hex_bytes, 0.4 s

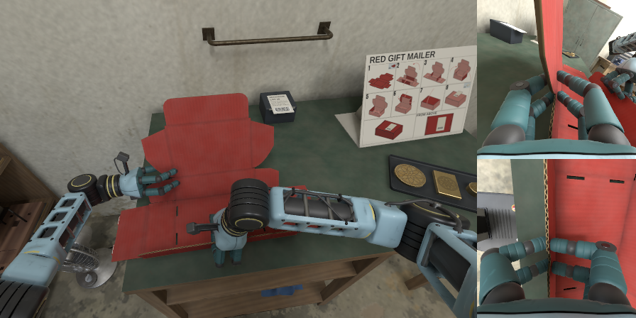R -44 550 227, -28 95 11, -17 -16 97, 0, tips 19 -15 108, 19 -1 103, -19 -1 103, -19 -14 109. L -180 516 397, 97 4 25, 24 -37 -90, 0, tips 19 5 130, 19 -7 131, -19 -6 130, -19 7 130. Base. Camera 593, 0 75 67, 100 0 0

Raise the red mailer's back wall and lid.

7FD7B58195E47F476AFFF8008008008008008008008008008008008007C09577D56B783DCBFFFF80180F8068008008008008007F2800800800800800800
